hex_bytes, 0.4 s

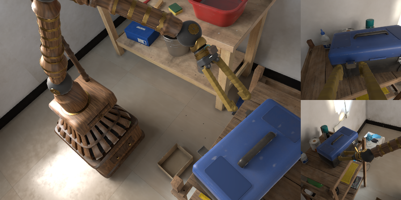R 200 792 481, 51 58 -64, -78 0 -62, 52. Camera 955, -15 82 55, 98 18 0

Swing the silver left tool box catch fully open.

7FA7F89BF800800800A08
